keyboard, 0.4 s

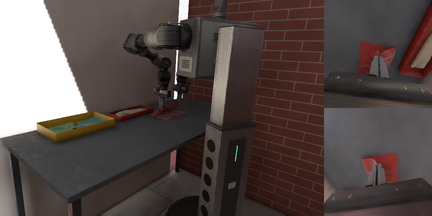R 144 369 1674, -7 100 3, 81 7 -58, 2. L 10 369 1483, -5 100 5, -81 -7 58, 2. Base. Camera 448, 1 25 97, 100 -4 0

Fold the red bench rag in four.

R> d15 f22 s11 x2 L> d15 f22 s11 x2
